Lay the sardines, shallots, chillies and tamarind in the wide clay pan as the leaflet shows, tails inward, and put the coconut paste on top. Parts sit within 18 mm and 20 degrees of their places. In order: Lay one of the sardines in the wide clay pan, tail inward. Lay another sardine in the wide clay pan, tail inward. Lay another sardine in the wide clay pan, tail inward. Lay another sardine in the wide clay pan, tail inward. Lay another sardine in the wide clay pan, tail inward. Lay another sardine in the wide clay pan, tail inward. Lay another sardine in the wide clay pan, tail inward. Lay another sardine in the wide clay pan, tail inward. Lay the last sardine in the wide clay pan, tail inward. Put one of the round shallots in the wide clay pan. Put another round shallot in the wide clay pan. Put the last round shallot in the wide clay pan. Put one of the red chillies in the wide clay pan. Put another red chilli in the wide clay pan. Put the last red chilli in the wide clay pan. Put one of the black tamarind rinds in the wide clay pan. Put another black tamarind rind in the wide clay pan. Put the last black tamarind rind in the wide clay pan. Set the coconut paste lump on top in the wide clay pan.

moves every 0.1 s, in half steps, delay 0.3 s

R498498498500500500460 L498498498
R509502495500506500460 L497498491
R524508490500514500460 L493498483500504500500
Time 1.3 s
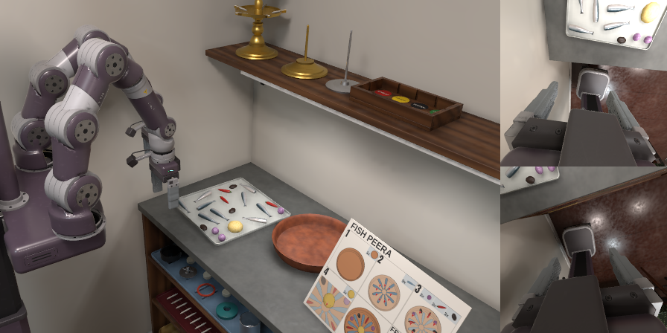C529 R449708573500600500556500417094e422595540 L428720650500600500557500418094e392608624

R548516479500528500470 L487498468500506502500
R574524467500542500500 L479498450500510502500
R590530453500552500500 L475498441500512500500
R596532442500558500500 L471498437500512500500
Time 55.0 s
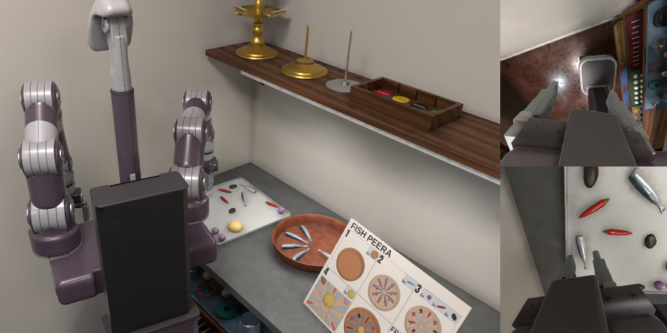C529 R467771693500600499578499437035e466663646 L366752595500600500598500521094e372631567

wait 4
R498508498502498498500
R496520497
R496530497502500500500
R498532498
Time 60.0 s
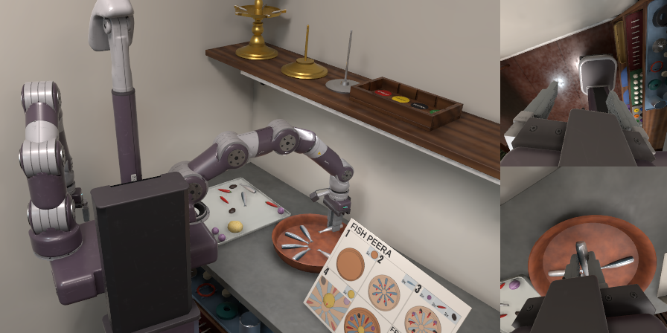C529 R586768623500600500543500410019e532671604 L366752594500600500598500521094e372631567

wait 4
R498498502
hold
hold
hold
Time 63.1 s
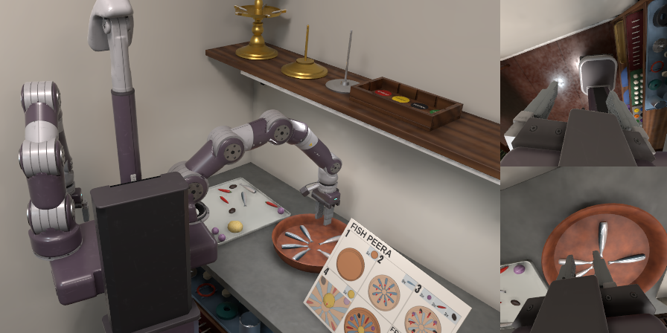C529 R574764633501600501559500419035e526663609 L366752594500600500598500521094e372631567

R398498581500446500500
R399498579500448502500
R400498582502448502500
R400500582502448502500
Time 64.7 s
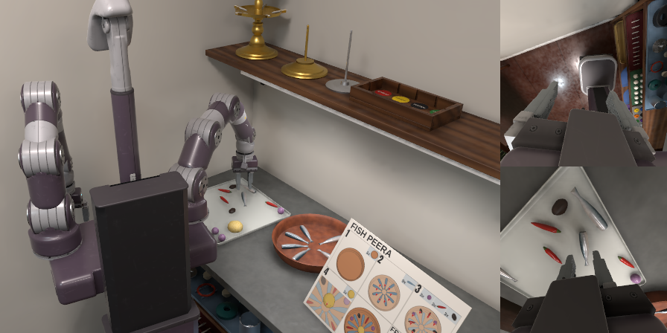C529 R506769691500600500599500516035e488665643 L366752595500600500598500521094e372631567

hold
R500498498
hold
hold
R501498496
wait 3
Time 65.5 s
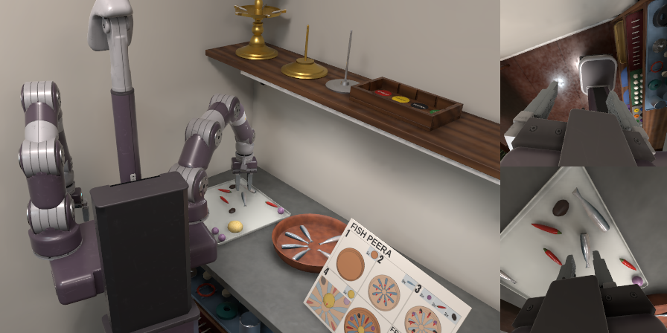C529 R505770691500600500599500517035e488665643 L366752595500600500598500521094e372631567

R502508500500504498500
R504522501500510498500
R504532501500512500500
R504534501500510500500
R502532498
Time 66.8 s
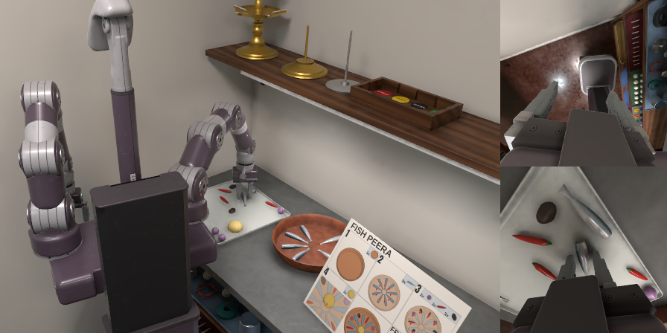C529 R506781692500600500600500509035e489673646 L366752595500600500598500521094e372631567

R498496498
hold
hold
hold
R501480496
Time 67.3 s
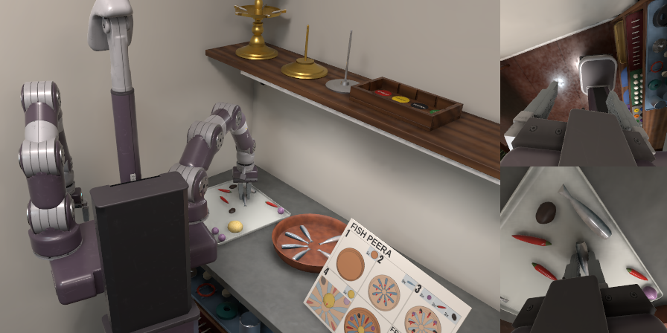C529 R507781692500600500600500509019e489674646 L366752595500600500598500521094e372631567

R503460494
R515434484502502500500
R533422469502506500500
R559432448500512500500
R580454430498514502500
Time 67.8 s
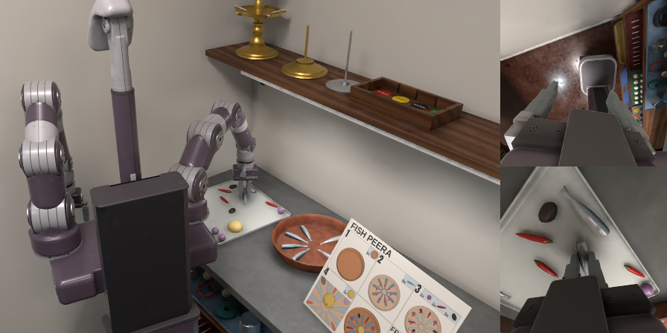C529 R507777691500600500600500509019e489671645 L366752595500600500598500521094e372631567

R591476421498518502500
R596490418500520500500
R596496418500522498500
R594498416498522498500
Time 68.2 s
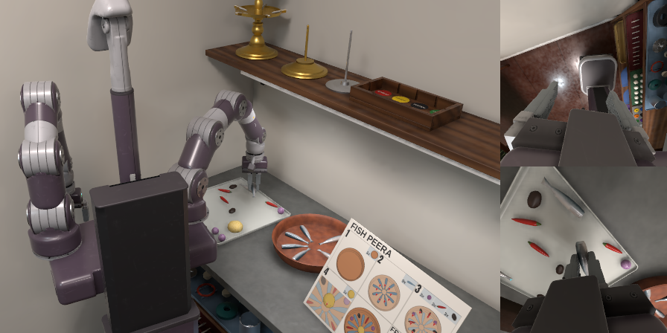C529 R518765682500600501600500502019e494659637 L366752594500600500598500521094e372631567

R594498416498522500500
R596500418500522500500
R598500418500522498500
R596500418498522498500
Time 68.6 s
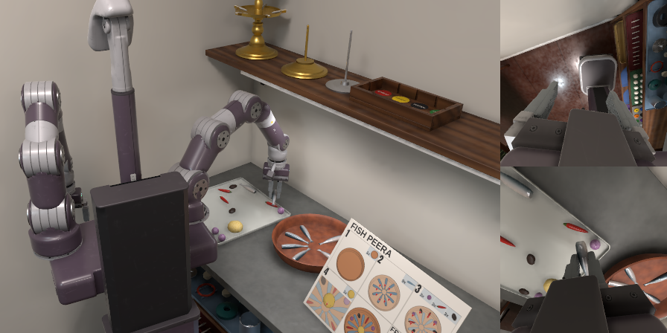C529 R537763666500600501599500487019e505657627 L366752595500600500598500521094e372631567

R594502420498520500500
R589506423498516500500
R575514433500512498500
R561518447500510498500
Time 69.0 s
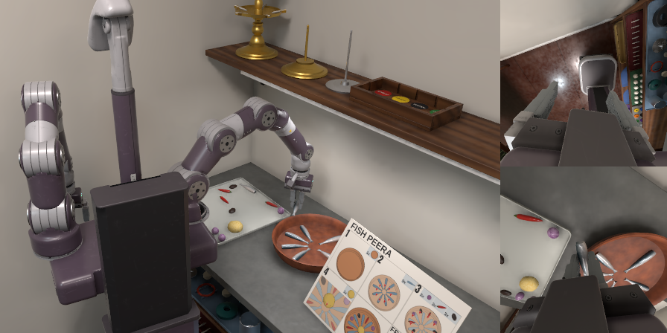C529 R557764649499600501596501472019e517659618 L366752594500600500598500521094e372631567

R540522466
R521522481
R507514491
hold
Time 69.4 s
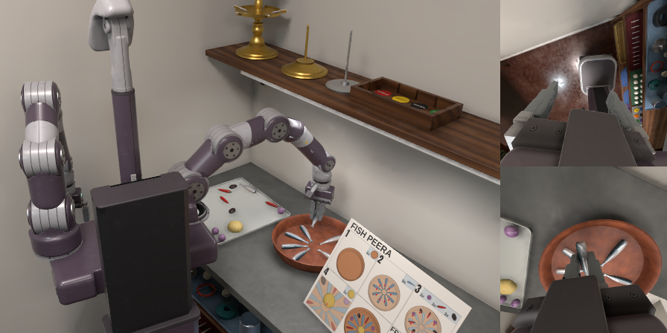C529 R573766635499600501593501463019e526665610 L366752594500600500598500521094e372631567

hold
hold
hold
hold
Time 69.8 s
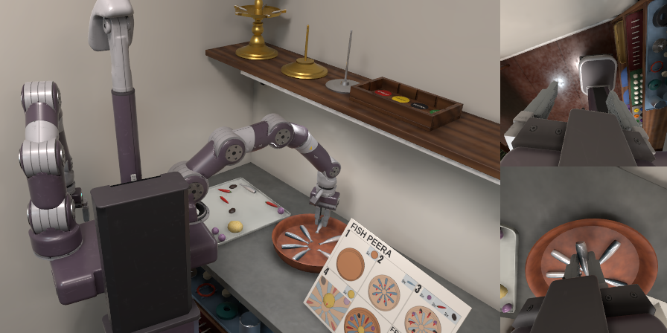C529 R576770633499600501592501462019e528668609 L366752594500600500598500521094e372631567

R498498500
R498498502
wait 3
R498508500
R498522500498498498500
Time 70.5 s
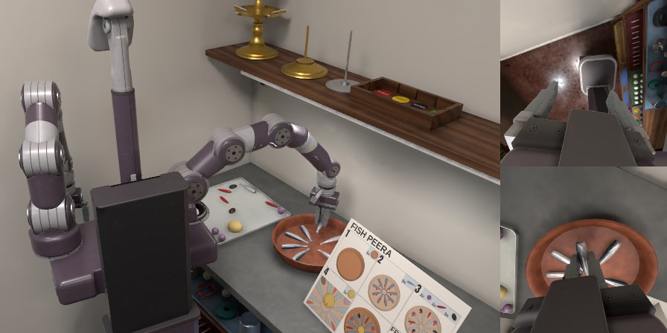C529 R576770633500600501593501462019e528668609 L366752594500600500598500521094e372631567

R498532498
R500534498
R500530498
R498524500
R496514499
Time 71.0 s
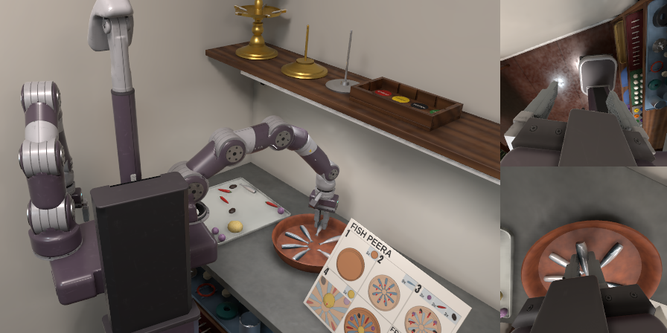C529 R576774633500600500593500463019e528671610 L366752594500600500598500521094e372631567

R498508500500500500509
hold
hold
hold
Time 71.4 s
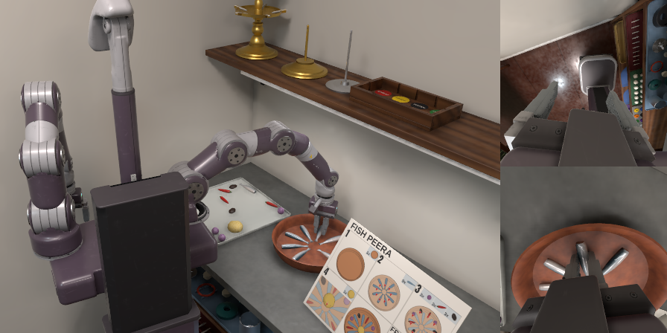C529 R576779633500600500593500463019e530675611 L366752594500600500598500521094e372631567

hold
hold
R498476500
R493454503502498500500
R476430523502492500500
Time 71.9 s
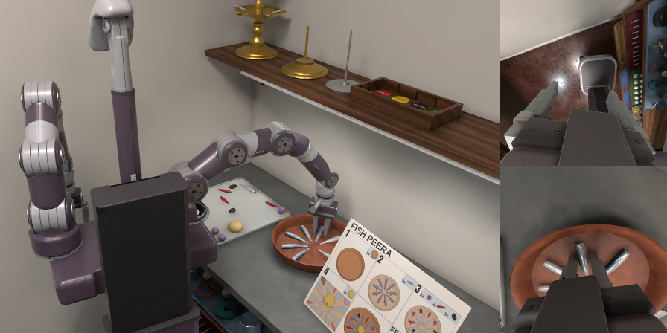C529 R576780633500600500593500463028e530676611 L366752594500600500598500521094e372631567

R454424545500484500505
R434438573500472500500
R417464592500464502500
R409484601500460502500
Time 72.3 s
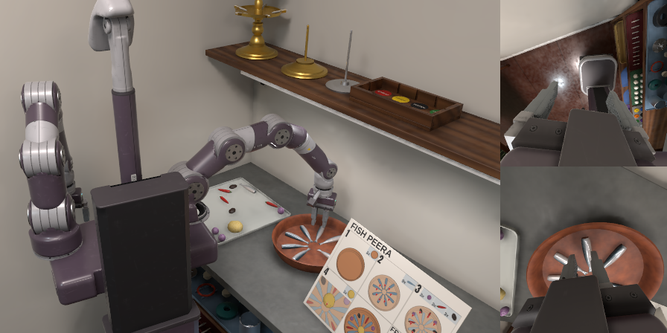C529 R573770636500600501594500466029e527669611 L366752594500600500598500521094e372631567

R409494601500456502500
R409498601500452500500
R407498601500448500500
R407498603502448500500
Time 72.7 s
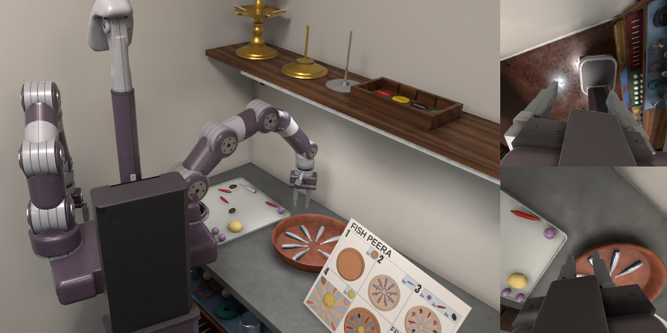C529 R557763655500600500600500491033e517661620 L366752595500600500598500521094e372631567

R407498603502448502500
R409498603502450502500
R409500601502452500500
R409502601502456500500
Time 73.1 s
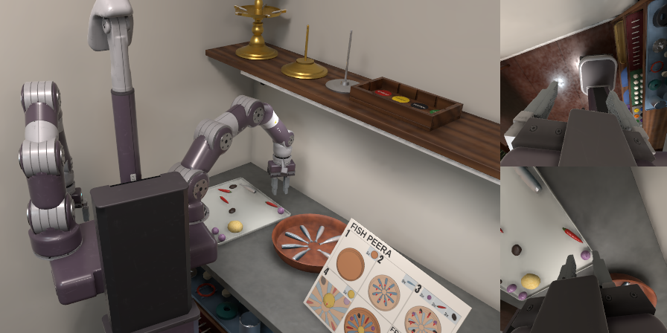C529 R538763677501600500596499527033e506662632 L366752595500600500598500521094e372631567

R410508597502462500500
R422516583504470501500
R439524567506478499500
R461528542506486499500
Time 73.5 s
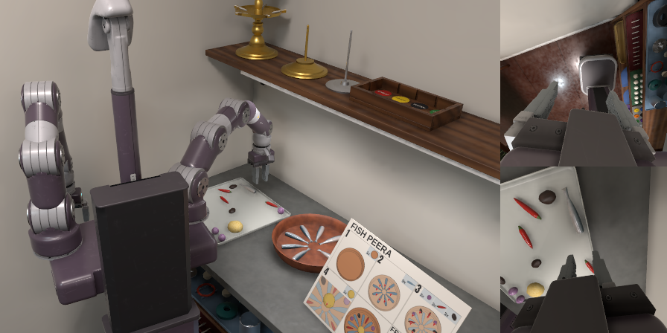C529 R520763698500600499583500556033e495669643 L366752595500600500598500521094e372631567

R478528521
R493516507
hold
R498498498
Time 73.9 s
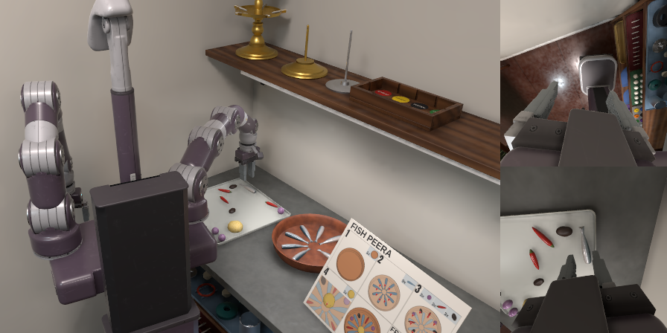C529 R509769710501600502574498567033e488679650 L366752595500600500598500521094e372631567

hold
hold
hold
hold
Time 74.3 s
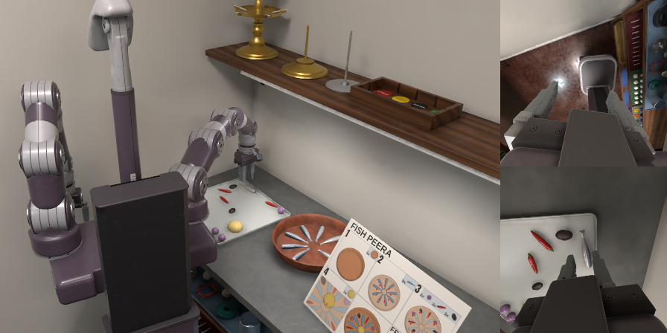C529 R508770710501600502574498567033e488681651 L366752595500600500598500521094e372631567

hold
R501496496
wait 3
R506498499500502500474
R516498502500506500500
R526500504502510500500
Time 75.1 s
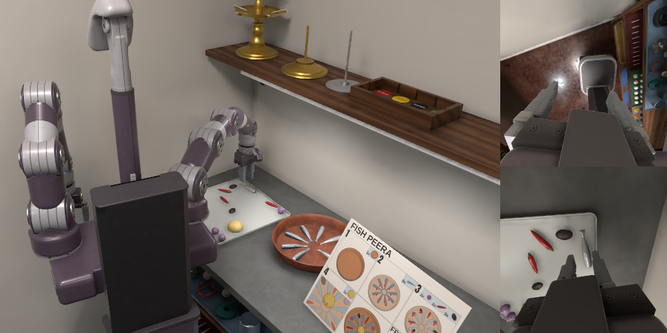C529 R508770710501600502574498567033e488681651 L366752595500600500598500521094e372631567

R530502505504512499500
R530508505506512499500
R526512504504510499500
R518520501502506498500
